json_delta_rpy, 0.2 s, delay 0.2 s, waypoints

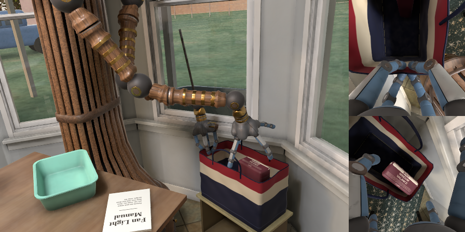R 743 79 703, 22 32 -92, 81 -59 0, 179, tips 0 -99 179, 146 0 157, 0 100 179, -146 0 157. L 475 234 573, 22 -13 -97, 25 -95 18, 12, tips 0 19 179, 17 1 180, -1 -13 179, -13 -1 179. Camera 928 -1153 1355, -40 85 -36, 92 39 -8

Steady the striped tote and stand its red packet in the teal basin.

{"right": {"position": {"x": 0.4, "y": -3.8, "z": -69.7}, "rotation": {"roll": 0.5, "pitch": -1.0, "yaw": 0.3}, "grip": 0.89, "thumb": {"thumb_x": 0.0, "thumb_y": 2.5, "thumb_z": -0.7}, "index": {"index_x": 1.0, "index_y": 0.0, "index_z": 0.0}, "middle": {"middle_x": 0.0, "middle_y": -4.9, "middle_z": -0.6}, "ring": {"ring_x": -1.0, "ring_y": 0.0, "ring_z": 0.0}}, "left": {"position": {"x": -0.1, "y": -0.2, "z": 0.1}, "rotation": {"roll": -0.2, "pitch": 0.0, "yaw": -0.8}, "grip": 0.00, "thumb": {"thumb_x": 0.0, "thumb_y": -3.1, "thumb_z": -1.5}, "index": {"index_x": -9.1, "index_y": -2.0, "index_z": -5.0}, "middle": {"middle_x": 1.0, "middle_y": 5.6, "middle_z": -2.7}, "ring": {"ring_x": 5.7, "ring_y": 0.9, "ring_z": -2.9}}}
